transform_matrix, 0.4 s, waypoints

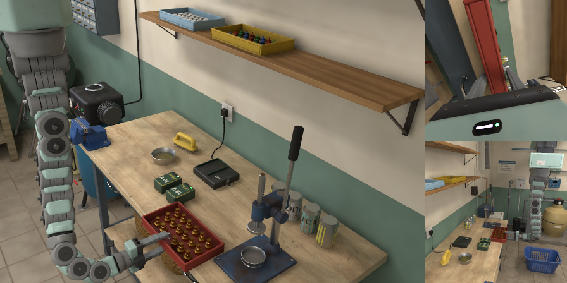R 330 256 901, 0 100 0, 0 0 100, 53. Base. Camera 1263 -254 1906, -69 53 -49, 59 81 3
matrix: -1.000 0.001 0.000 0.330 0.000 -0.004 1.000 0.256 0.001 1.000 0.004 0.901; gripper: 0.053
base: 0.000 0.000 0.000

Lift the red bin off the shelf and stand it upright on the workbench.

matrix: -1.000 -0.001 0.001 0.330 0.001 0.014 1.000 0.251 -0.001 1.000 -0.014 0.900; gripper: 0.058
